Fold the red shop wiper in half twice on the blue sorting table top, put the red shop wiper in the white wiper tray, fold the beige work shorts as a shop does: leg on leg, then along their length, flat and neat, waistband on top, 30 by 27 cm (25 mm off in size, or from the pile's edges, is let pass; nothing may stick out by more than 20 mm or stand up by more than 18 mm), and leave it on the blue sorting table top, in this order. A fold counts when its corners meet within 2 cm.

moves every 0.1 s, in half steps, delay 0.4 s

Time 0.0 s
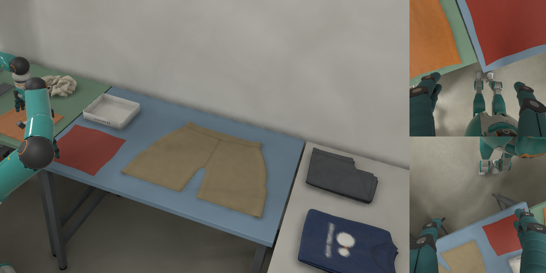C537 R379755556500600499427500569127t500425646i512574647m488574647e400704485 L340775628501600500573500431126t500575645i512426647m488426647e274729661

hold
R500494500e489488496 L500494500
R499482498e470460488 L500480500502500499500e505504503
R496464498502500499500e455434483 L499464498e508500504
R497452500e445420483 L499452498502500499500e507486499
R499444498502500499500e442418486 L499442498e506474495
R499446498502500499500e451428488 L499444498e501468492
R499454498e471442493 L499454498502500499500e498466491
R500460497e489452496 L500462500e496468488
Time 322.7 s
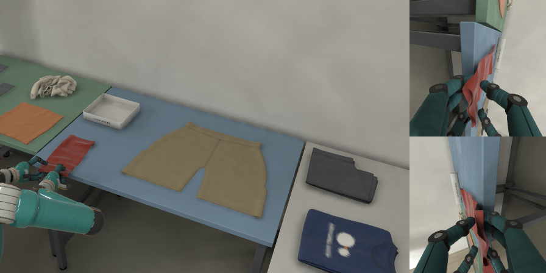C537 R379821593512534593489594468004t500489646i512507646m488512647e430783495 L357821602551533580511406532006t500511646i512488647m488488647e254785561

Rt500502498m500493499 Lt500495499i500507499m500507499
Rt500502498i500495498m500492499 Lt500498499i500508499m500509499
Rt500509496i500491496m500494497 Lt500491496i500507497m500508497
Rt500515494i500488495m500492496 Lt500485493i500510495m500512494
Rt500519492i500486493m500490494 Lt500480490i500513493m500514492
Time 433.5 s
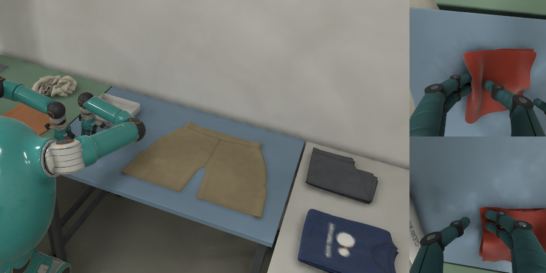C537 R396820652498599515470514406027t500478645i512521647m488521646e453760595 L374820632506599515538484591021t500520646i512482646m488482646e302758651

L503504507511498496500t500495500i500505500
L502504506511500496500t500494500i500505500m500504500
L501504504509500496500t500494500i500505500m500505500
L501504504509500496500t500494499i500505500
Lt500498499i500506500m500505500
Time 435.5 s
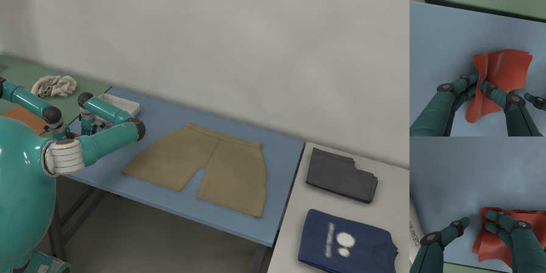C537 R396819652498599515470514406027t500478645i512521647m488521646e454760595 L375820634512595528537469588000t500512646i512495647m488494647e302758651

R506480500i500497499 L501498504
R507478497501500502500i500496498 L501496504
R511478496 L501492504
R518478496500500504500 L501488504
R519478495498500507500 L501486504
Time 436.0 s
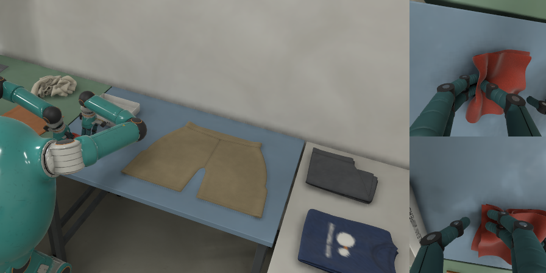C537 R397816652497599516470514406029t500478645i512525648m488521646e455759594 L375820634512595528536469588000t500512646i512495647m488494647e302758651

R524480491498500507500 L501484504
R528480489500498506500 L501480504
R528480489500498506500 L501476504
R528482489498500507500 L502474506
R529484491498500507500 L503474507
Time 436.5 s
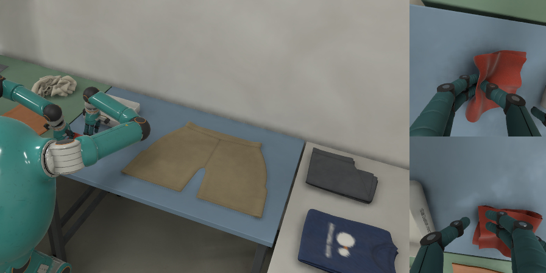C537 R401810651493599516469513406027t500478645i512521646m488521646e460756590 L375817635512595528536469588000t500511646i512495647m488494647e302756652

R529486491 L503476507
R526488490500500504500 L504476509
R524488491500500506500 L505474513498498501500
R524488491500500504500 L506472517
R524488491498498505500 L507472519498500501500
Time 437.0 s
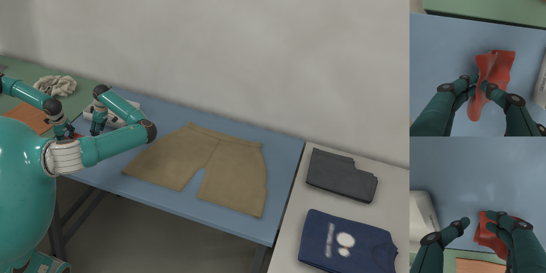C537 R409805648487598515470511405027t500478645i512521646m488521646e467754584 L376810637512595528536469588000t500511646i512495647m488494647e301752652

R525490493498498505500 L510472520498498501500
R521492494500500504500 L510472520498498501500
R517492494500500504500 L510472520498500501500
R513494495500500504500 L508472521498500501500
R512496498 L508474521498498501500
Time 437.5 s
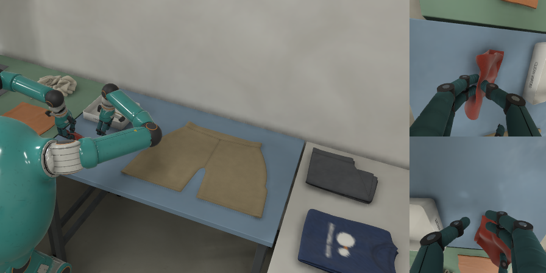C537 R416801645481597514470508405027t500478645i512521646m488521646e472753578 L378802642511596527535471589000t500511646i512495647m488494647e302747653

R507496497 L510476522
R506496498501500502500 L510476520498498501500
R506496498 L510476520498498501500
R506498498 L508478521498498501500
R506500498 L507482519498498501500
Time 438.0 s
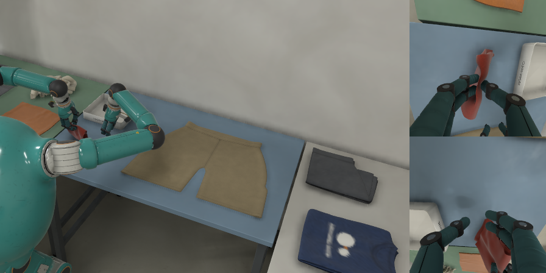C537 R420800644479597514469507405027t500478645i512521646m488521646e474752575 L380795647510596525535473590000t500511646i512495647m488494647e302743653

R504500499 L506484517
L507486514500498500500
R502498499501500502500 L507488512
L504490511
L504492509
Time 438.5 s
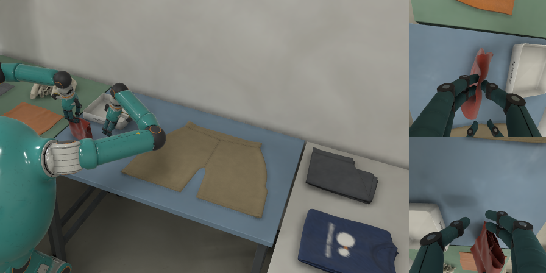C537 R421799644478596514469507405027t500478645i512521646m488521646e475752574 L382789652509597523533475591000t500511646i512495647m488494647e304740652

L503494507498500501500
hold
hold
hold
hold
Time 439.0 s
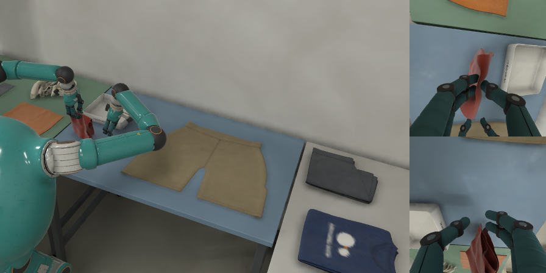C537 R421799644477596515469507405027t500478645i512521646m488521646e475752573 L384786655509597523533475591000t500511646i512495647m488494647e305739652

hold
hold
hold
hold
hold
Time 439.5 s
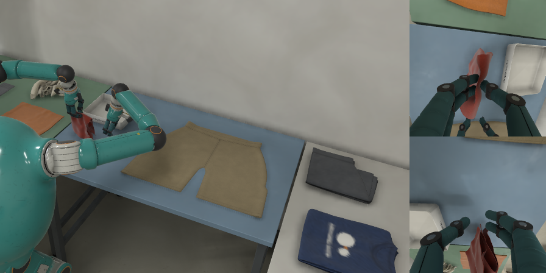C537 R421799644477596515469507405027t500478645i512521646m488521646e475752573 L384786655509597523533476591000t500511646i512495647m488494647e305739652

hold
hold
R499494503 L501492504500498500500
R499488509502500499500 L504484509
R497480514504500499500 L509474514500496500500
R497474516506500498500 L513466518501494502500
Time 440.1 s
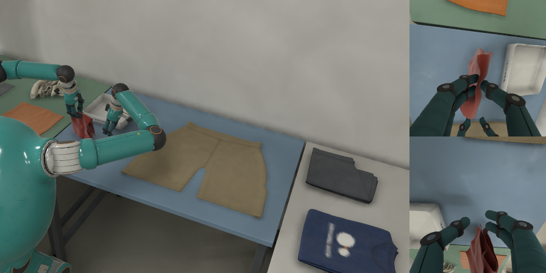C537 R421799644477596515469507405027t500478645i512521646m488521646e475752573 L384786655509597523533476591000t500511646i512495647m488494647e305739652

R498470518506498498500 L515464524
R498472518506498498500 L517468528502496499500
R495472515506500498500 L518472532502494499500
R494474513506500498500 L519474533500494500500
R493476511504500499500e495482508 L520478535500496500500
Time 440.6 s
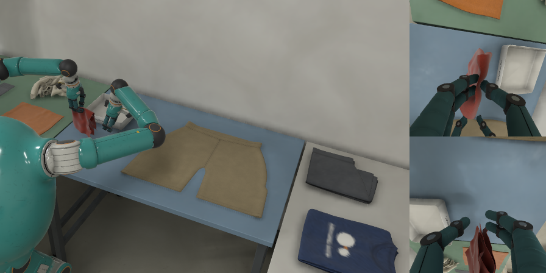C537 R421793647478596518470511405027t500478645i512521646m488521646e474750576 L386779660507597523530476592000t500511646i512495647m488494647e308735651

R495476510 L520480537502496499500
R497478510502500499500 L522484537502496499500
R496482508504500499500 L520488535500496500500
R497486503 L517492528
R498492501 L511494519502498499500
